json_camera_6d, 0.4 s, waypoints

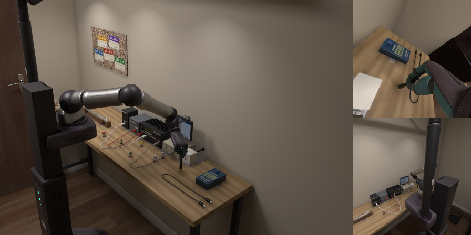R 25 206 1698, -4 92 39, 50 36 -79, 0, tips 15 41 125, 24 53 125, 6 57 125, -10 43 56, -22 42 51. Base. Camera 969, 4 -92 -40
{"arm": {"position": [0.025, 0.206, 1.698], "rotation": [0.866, -0.165, 0.472, 0.498, 0.361, -0.788], "gripper": 0.000, "thumb": [0.015, 0.041, 0.125], "index": [0.024, 0.053, 0.125], "middle": [0.006, 0.057, 0.125], "ring": [-0.010, 0.043, 0.056], "little": [-0.022, 0.042, 0.051]}, "base": [0.000, 0.000, 0.000]}

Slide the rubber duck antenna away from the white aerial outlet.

{"arm": {"position": [0.042, 0.220, 1.690], "rotation": [0.866, -0.168, 0.470, 0.498, 0.361, -0.788], "gripper": 0.000, "thumb": [0.016, 0.053, 0.120], "index": [0.022, 0.047, 0.124], "middle": [0.006, 0.050, 0.122], "ring": [-0.010, 0.044, 0.055], "little": [-0.021, 0.041, 0.051]}, "base": [0.000, 0.000, 0.000]}
